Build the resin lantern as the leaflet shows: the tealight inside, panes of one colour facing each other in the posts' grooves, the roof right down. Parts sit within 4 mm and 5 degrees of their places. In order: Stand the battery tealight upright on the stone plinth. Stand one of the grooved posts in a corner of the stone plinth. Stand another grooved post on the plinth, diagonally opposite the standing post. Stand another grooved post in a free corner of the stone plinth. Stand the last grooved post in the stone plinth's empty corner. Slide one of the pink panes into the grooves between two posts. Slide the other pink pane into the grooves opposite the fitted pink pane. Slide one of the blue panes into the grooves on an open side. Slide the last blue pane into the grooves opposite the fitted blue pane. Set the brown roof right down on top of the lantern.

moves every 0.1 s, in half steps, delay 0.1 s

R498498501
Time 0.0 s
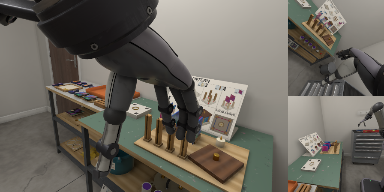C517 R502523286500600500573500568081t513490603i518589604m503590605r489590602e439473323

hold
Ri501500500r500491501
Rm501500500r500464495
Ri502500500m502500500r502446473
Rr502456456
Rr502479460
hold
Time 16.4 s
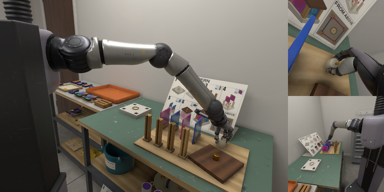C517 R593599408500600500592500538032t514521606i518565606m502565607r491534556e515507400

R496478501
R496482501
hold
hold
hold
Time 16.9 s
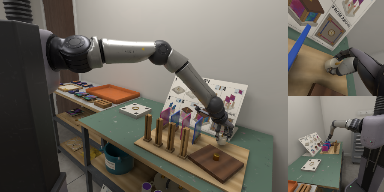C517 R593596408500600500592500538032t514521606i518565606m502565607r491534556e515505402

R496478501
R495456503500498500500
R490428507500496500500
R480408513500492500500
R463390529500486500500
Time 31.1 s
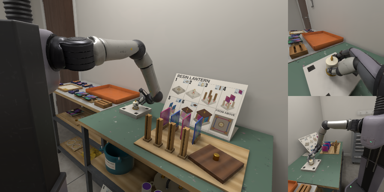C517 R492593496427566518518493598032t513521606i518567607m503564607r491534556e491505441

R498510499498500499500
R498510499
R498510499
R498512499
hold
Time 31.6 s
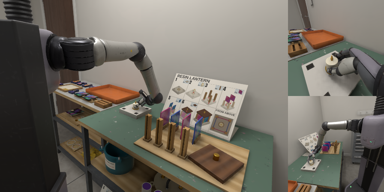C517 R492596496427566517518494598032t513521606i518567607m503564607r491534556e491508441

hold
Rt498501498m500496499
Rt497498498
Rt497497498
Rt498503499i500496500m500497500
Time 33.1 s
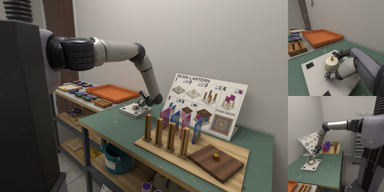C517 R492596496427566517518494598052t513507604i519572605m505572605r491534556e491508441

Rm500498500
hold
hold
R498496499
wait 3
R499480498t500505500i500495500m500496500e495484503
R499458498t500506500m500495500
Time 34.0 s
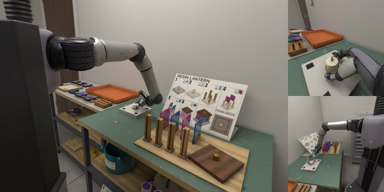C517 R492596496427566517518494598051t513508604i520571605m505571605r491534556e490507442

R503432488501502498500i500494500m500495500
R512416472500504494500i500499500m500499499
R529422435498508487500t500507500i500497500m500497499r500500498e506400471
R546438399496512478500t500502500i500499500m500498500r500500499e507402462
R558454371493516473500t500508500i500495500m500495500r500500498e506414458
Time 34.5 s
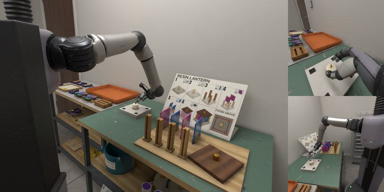C517 R497581487433572520522494597036t513516604i520564605m505565605r491534555e491489437

R563464360492518471500t500498500i500500501m501500500r500500501e503426459
R564470356490518470500i500501500m501501500e500440465
R565472354489518472500e498452470
R565474354487518471500
R567472355487518471500
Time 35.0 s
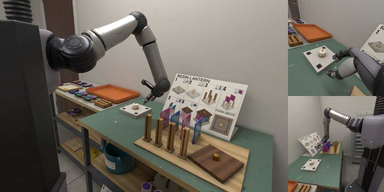C517 R510575459451584522534494594037t513515604i520564605m506564605r491534556e491475429

R566472357485518471500
R566474357484520470500
R566474357483520472500e510498488
R566474357483520472500e515506490
R566474359481520474500
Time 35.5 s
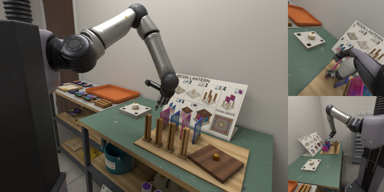C517 R526569425475595517548496588037t513515604i520565605m506565605r491534556e493472425

R565474361481520474500
R563476362480520476500
R560478370482518476500
R552488386483516480500
R544502406484514483500
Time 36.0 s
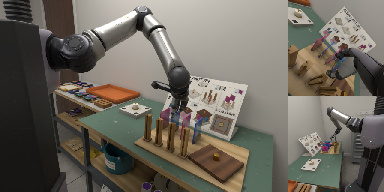C517 R539565397493600507558498581037t513515604i520565605m506565605r491534556e499476420

R529518435489510488500
R517526463
R506522485497502497500
hold
hold
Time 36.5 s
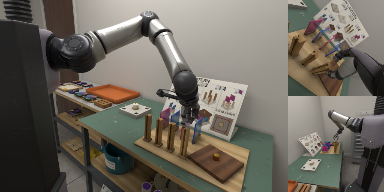C517 R545569386500600501563500578037t513515604i520565605m506565605r491534556e504480416

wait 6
R498498501
hold
hold
R498510501
R497520503
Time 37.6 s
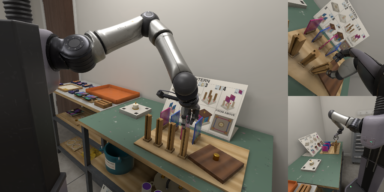C517 R545569386500600500563500578037t513515604i520565605m506565605r491534556e504480416

R498530501
R498534501
R498534501
R498530501
R498520501
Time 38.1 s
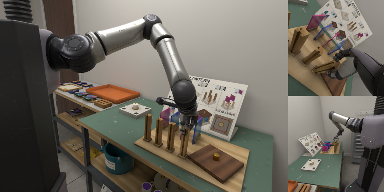C517 R544577386500600501563500578037t513515604i520565605m506565605r491534556e506483414

hold
hold
hold
Rt501505501i498496501m498496501
Rt501508501i499497501
Rt501509501i499497501m498496501
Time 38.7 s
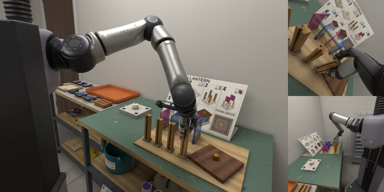C517 R544578386500600501563500578032t513518605i519562606m504562606r491534556e507484413

Rt501510500i500496501m499496501
Rm499496501
Ri500495500m500495500
Rt500503499i499493499m500494499
Rt500506499i499492499m500494499
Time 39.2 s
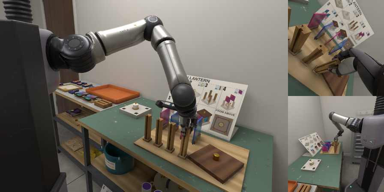C517 R544578386500600500563500578019t514525605i518557607m503556607r491534556e507484413

Ri499492498m500494498
Rt499509498i499492498m500493498
hold
Rt499511497
hold
hold
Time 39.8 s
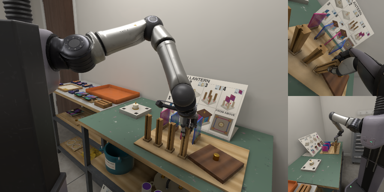C517 R544578386500600500563500578018t513524606i517555606m503554606r491534556e507484413

R498490501
R498480501
R498472501
R498472499
R498480499
hold
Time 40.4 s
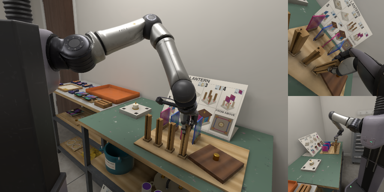C517 R544574386500600500563500578018t513524605i517555606m503554606r491534556e505482415

hold
hold
R498478501
R498454506
R499426516
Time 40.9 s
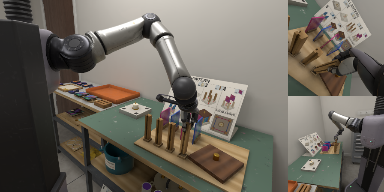C517 R544570386500600500563500578018t513524605i517555606m503554606r491534556e504480416

R499408533
R501400563498498499500
R500402594e419458566
R503422626e409468572
R504446647e410480568
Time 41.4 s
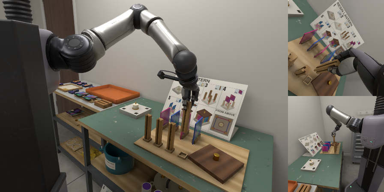C517 R545551401500600500562500578018t513524605i517555606m503554606r491534556e489471428

R501468656e416490561
R497482662e419500556
R486490663501498498500e421506550
R476492662e420510546
R462492660e419512541
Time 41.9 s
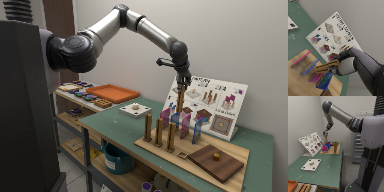C517 R545546436500600499562501579018t513524605i517555606m503554606r491534556e471471441

R451492656e416516538
R438492651500498500500e413518533
R427492645e411520528
R416492638e408518522
R407496634e408520515
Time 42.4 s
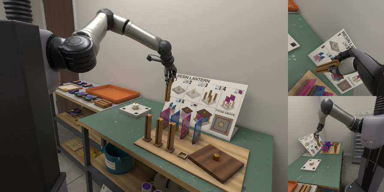C517 R531545472500600499561501579018t513524605i517555606m503554606r491534556e451474448

R401506628e413528512
R401522621e421538513
R410550609500498500500
R423576592
R446592564
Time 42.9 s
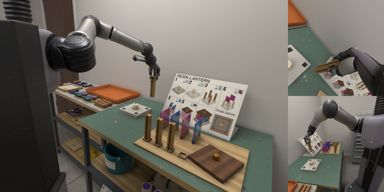C517 R514552495500600498560501580018t513524605i517555606m503554606r491534556e436483452

R466592538
R483578516e500548515
R491560504502500499500
R494542498
R496528499
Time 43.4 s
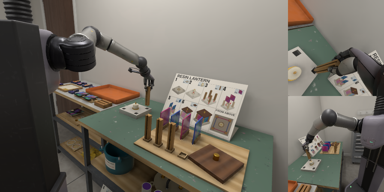C517 R509569501501600499560500580018t513524605i517555606m503554606r491534556e436492455

hold
R499506498
R499500498
hold
hold
hold
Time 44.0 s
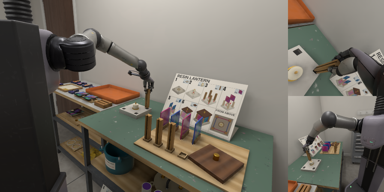C517 R509571500501600499560500580018t513524605i517555606m503554606r491534556e436494455

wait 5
R497496497
hold
hold
R499496498
hold
hold
R499502498
R497506497
R497508497
R497508497
R499510498
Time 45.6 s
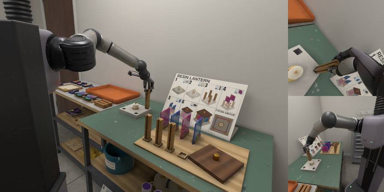C517 R509572500501600499560500580018t513524605i517555606m503554606r491534556e436494455

R499510498
R499506498
hold
hold
hold
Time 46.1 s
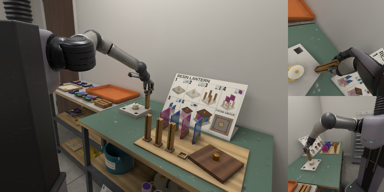C517 R509574500501600499560500580018t513524605i517555606m503554606r491534556e436495456

R499506498
R499516498
R498520499
R498518499
hold
R497504497
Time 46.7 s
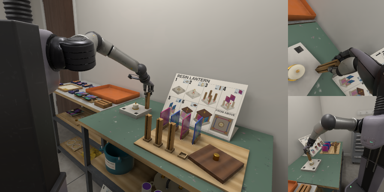C517 R509578500501600499560500580018t513524605i517555606m503554606r491534556e437497456

hold
hold
hold
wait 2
Rt499502499i500497499m500497499
Rt500499500i500499500m500499500
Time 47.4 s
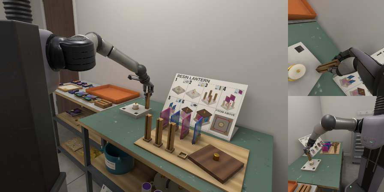C517 R509578500501600499560500580018t513524605i517555606m503554606r491534556e437498456

Rt500499500i500502500m500502500
Rt500499500i500504500m500504500
Rt500497500i499505500m500505500
Rt500493499i500507499m500507499
Rt500491499i501508499m501508499
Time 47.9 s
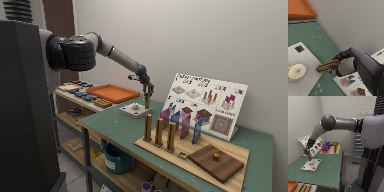C517 R509578500501600499560500580028t513520605i517560606m502560606r491534556e437498456

Rt500494499i502506499m502506499
Ri502503500m502503500
Ri502500500
R498488499m501500500
R498468499
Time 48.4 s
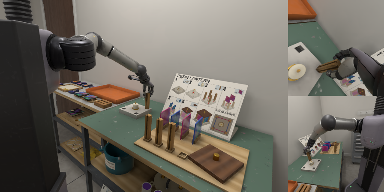C517 R509578500501600499560500580039t513514604i520565605m505565606r491534556e437497456

R501448490500502500500
R504432470500510500500
R511434439500526500500e473456484
R522450400500542500500e471462483
R529472371500556500500e477466485
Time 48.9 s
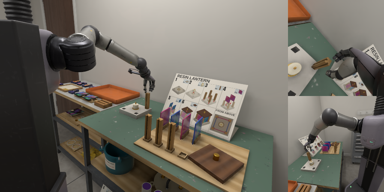C517 R511566491501600499570500571039t513514604i520565605m505565605r491534556e433489453

R536484354500564500500e501452484
R536492346500566500500e508456486
R537496344500568500500
R535496343498568499500
R535496343498568499500
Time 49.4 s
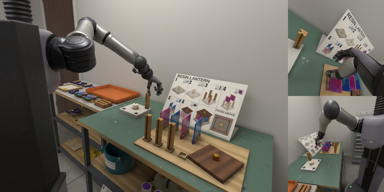C517 R519564459500600500595500530039t513514604i520565605m505565605r491534556e434481451

R537494344500568500500
R537494344500566500500
R536496346500566500500
R534496345498568499500e576486495
R534496347498566499500e586486491
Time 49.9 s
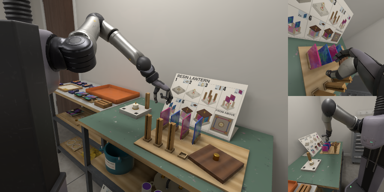C517 R527563425500600500598500480039t513514604i520565605m505565605r491534556e447477450

R532496353500564500500e594482483
R530502367500558500500
R524512388500548500500
R517522418498536499500
R511530449498522499500
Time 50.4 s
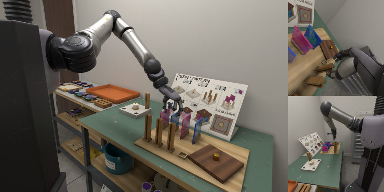C517 R533565398499600501582501443039t513514604i520565605m505565605r491534556e466476446

R503528474499512498500
hold
hold
hold
R499498498
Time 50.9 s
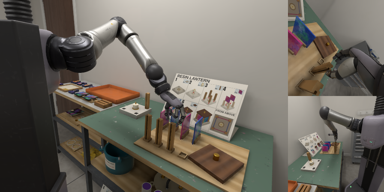C517 R533569395500600500579500438039t513514604i520565605m505565605r491534556e469481448

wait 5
R498500501
hold
hold
hold
R498508501
R498520501
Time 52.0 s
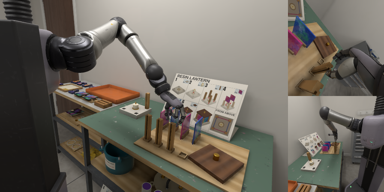C517 R533570395500600500579500438039t513514604i520565605m505565605r491534556e469481448

R498530501
R498536499
R498536499
R498532499
R498520499
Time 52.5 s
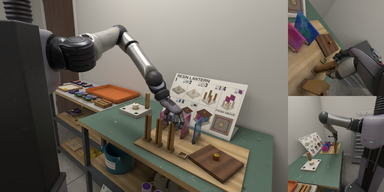C517 R533577395500600500579500438039t513514604i520565605m505565605r491534556e470491451

hold
hold
hold
Rt500506500i498495500m498495500
Rt500510501i499497501m498496501
Rt501510500i499497500m498496501
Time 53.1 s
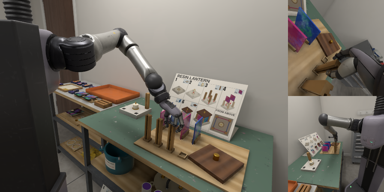C517 R533578395500600500579500438031t513518605i519562606m504562606r491534556e470492451

Rt501510500i500496501m499496501
Rm500495500
Rm500495500
Rt500503500i499495500m501494500
Rt500506498i499494499m501494499
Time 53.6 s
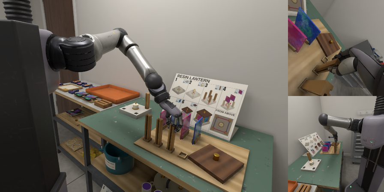C517 R533578395500600500579500438019t514525605i518557607m503557607r491534556e470492451

Rt500508498i499493499
Rt500509498i499492498m500495498
Rt500511497
Rt499513497
hold
hold
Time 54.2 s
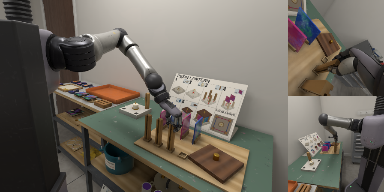C517 R533578395500600500579500438015t512528605i517555606m503555606r491534556e470492451

R498490499
R498480499t499502499
R498474499
R498472499t499504498
R498480499
